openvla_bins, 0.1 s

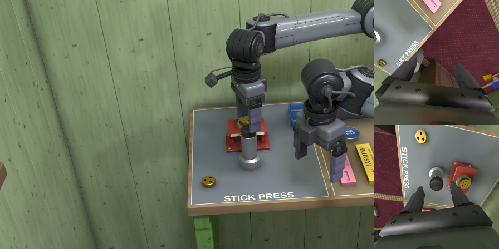R 155 -13 1354, 10 82 57, -32 -51 80, 64. L 284 85 1164, 10 82 57, 55 43 -72, 94. Base. Camera 916, -10 -82 -57

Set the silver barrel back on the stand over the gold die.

128 136 133 128 128 128 173 128 128 128 128 128 128 255 128 128 128
